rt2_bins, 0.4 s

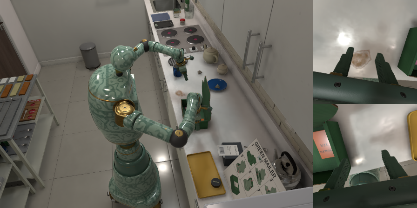R 468 -172 124, 9 -1 -100, -9 -100 0, 65. L 509 291 157, 26 -4 -96, -13 -99 0, 44. Base. Camera 161 -1229 1273, 5 75 -66, 99 -14 -8

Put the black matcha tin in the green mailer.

0 122 52 124 128 127 134 105 128 128 128 128 128 128 153 128 128 128
